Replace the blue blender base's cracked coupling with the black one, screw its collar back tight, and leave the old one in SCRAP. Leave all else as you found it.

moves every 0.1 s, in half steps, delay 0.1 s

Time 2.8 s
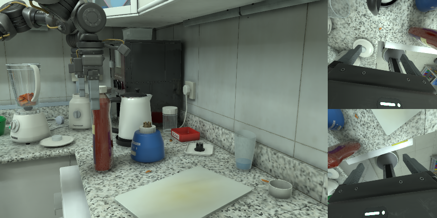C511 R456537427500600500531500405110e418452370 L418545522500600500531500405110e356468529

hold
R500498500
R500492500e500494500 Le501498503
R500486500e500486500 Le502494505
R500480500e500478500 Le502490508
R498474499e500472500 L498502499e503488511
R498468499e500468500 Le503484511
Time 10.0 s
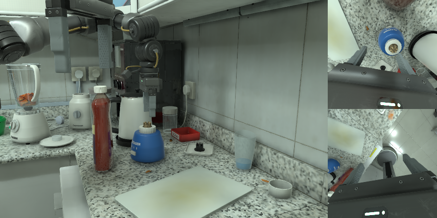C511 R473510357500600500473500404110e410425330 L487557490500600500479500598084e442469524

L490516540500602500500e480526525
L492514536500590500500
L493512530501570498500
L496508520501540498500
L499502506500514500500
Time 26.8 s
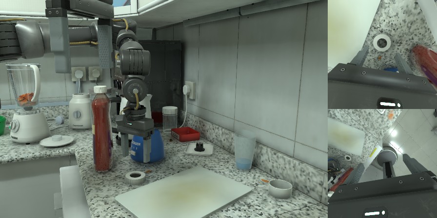C511 R473510357500600500473500404110e410425330 L480581455500600500420500561060e461484506

L511442590500540500500e445470568
L511448594501540503500e444480567
L510450592502540501500e443482560
L510454592500538500500
L512456592500538500500
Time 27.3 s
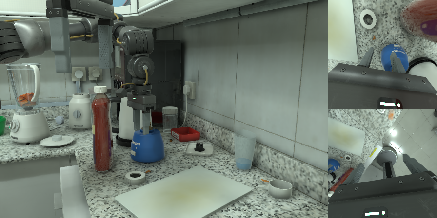C511 R473510357500600500473500404110e410425330 L482567479500600499446500584048e446479523

L512468592502538501500
L511480590502538501500
L509490568500532500500
L505496546501526498500
L502498522503516499500
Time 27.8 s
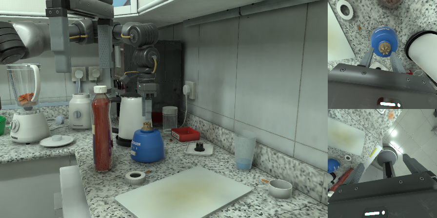C511 R473510358500600500473500404110e410425330 L485562497499600499472501596048e437481531

hold
hold
hold
hold
L501512498500508500500
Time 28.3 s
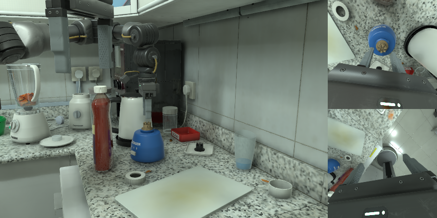C511 R473510357500600500473500404110e410425331 L485562499499600500476500597048e436481531

L499526497498518499500
L499534497500524500500
L499534497500522500500e506504497
L501530498501514498500
L500524500
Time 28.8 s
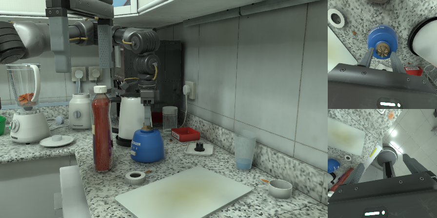C511 R473510357500600500473500404110e410425330 L485569499499600500492500600048e437482531

L497516501
hold
hold
L501498498500500500460
L501498498500500500460
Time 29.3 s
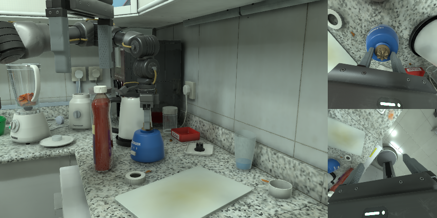C511 R473510357500600500473500404110e410425330 L485572499500600500493500600048e438483531

L500498500500500500460
L498500499500500500460
L499500497
hold
hold
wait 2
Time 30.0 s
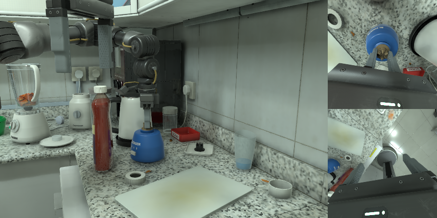C511 R473510358500600500473500404110e410425330 L485572499500600501493499600029e438483531

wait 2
L499502497500494500500
L499504497500486500500
L499506497500468500500
L499506497498450499500
L499506497498422499500
L499504497499400502500e499500502
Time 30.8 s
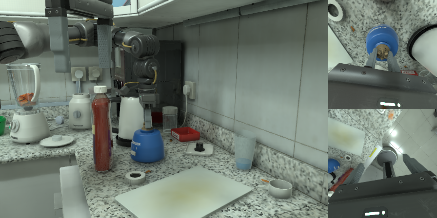C511 R473510357500600500473500404110e410425330 L485572499500600501467500595029e438484531

L499504497499388502500
L499502497500386500500
L499502497498386499500
L499500497498388499500
L499500497500386500500e500500500
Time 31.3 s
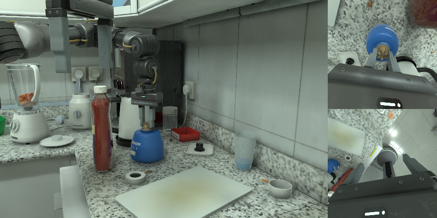C511 R473510358500600500473500404110e410425330 L485572499500600500406500535029e437485531

L499500497500386500500
L500500496498388499500
L502500496500386500500
L502500496500386500500e499498502
L502500496501386498500
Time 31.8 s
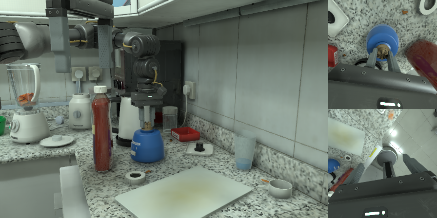C511 R473510358500600500473500404110e410425330 L485571499499600500420500440029e438486531

L501500498501388498500
L501500498501388498500
L501500498501388498500
L501500498501396498500e500500500
L501500498500432500500
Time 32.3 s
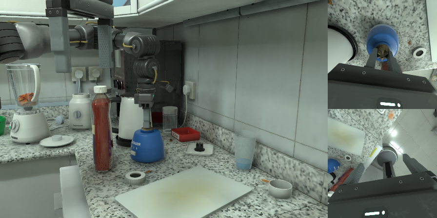C511 R473510358500600500473500404110e410425330 L485571499500600500518500402029e437487532

hold
hold
hold
L501500498501500498513
hold
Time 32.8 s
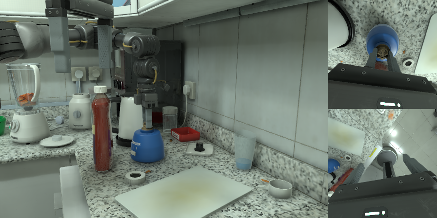C511 R473510357500600500473500404110e410425330 L485571499500600500537500407029e437487532

hold
hold
hold
hold
L499500502500524500500
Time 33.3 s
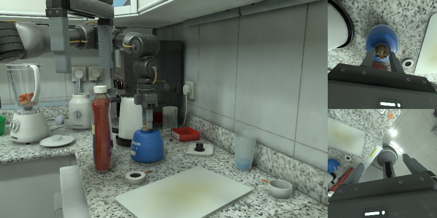C511 R473510357500600500473500404110e410425330 L485571498500600500537500407042e437487532

L500500500500566500500
L500500500500598500500
L500498500502610501500
L500498500502614501500e501490498
L498500499500612500500
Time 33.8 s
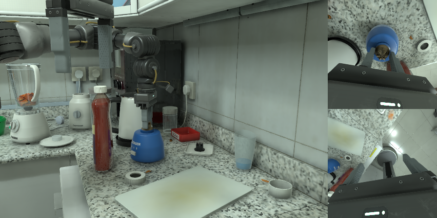C511 R473510357500600500473500404110e410425330 L485571499500600500468500405042e437487532

L498500499500612500500
L500500500500614500500
L500500500500612500500e501492498
L500498500500612500500
L500498500500614500500
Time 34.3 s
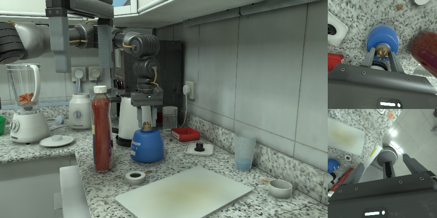C511 R473510357500600500473500404110e410425331 L485572499500600500403500476042e437486532

L500500500500612500500
L500500500500614500500e505494496
L500498500501612498500
L501498498501612498500
L500500500500612500500
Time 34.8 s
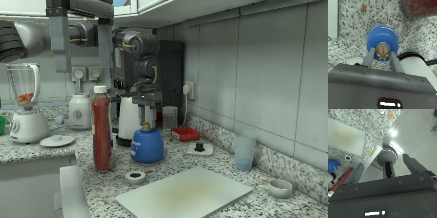C511 R473510357500600500473500404110e410424330 L485571499500600500428500570042e437484531

L500500500502612501500e501492498
L500500500500612500500
L500500500500614500500
L500498500500614500500e502490496
L498500499500612500500
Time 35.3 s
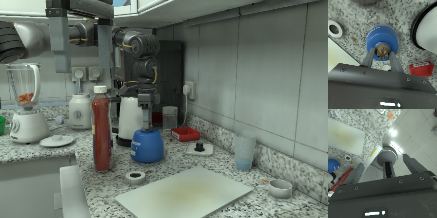C511 R473510357500600500473500404110e410425330 L485571499500600500531500595042e438483531

L500498500500612500500
L497500501502612501500
L500500500502612501500
L500500500500612500500e502492496
L500500500499612502500
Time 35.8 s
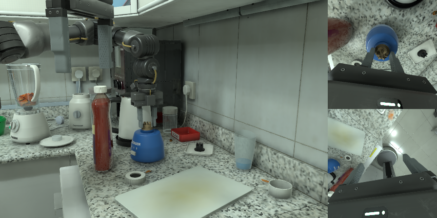C511 R473510357500600500473500404110e410425330 L485571499500600501597500525042e438482530

L500498500500588500500
L500500500500546500500
hold
hold
L498498499500500500460
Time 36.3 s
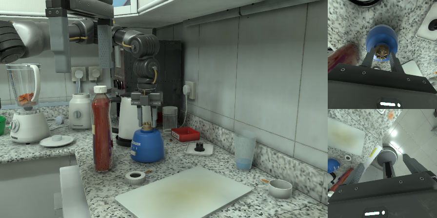C511 R473510357500600500473500404110e410425330 L485571499500600500599500484042e438481530

L498498499500500500460
L500498500500500500464
hold
L501500498500476500500
L501500498500432500500
